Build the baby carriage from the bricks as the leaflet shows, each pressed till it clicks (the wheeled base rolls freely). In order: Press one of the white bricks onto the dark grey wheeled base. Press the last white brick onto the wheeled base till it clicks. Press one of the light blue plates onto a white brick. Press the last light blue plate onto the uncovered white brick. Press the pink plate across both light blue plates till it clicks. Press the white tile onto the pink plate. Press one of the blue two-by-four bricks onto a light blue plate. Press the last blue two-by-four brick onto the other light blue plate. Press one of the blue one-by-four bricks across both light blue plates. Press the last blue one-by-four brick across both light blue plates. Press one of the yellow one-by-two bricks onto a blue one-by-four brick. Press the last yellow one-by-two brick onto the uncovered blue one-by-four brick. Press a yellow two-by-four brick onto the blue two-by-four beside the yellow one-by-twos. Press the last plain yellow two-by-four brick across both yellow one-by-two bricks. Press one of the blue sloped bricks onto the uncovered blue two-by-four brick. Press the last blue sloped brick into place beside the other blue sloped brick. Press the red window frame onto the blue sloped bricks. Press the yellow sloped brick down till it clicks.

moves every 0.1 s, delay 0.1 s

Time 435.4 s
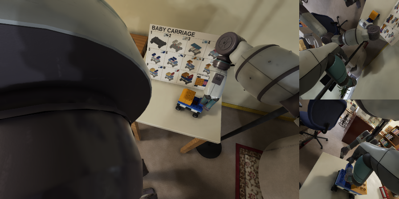C562 R566638322497600494455494411007t524539633i526578636m509555579e604564248 L593508344584544532509431572053t522492653i521392654m509446593e443452361 E567562

hold
R500500500500500500500
R500501500
R501501501
R502503502501501500500
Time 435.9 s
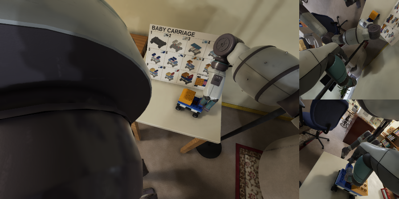C562 R566639322497600494457493410007t524539633i526578636m509555579e604565248 L593508344584544532509431572053t522492653i521392654m509446593e443452362 E567562

R502507502
R501513500
R500514500
R500512500
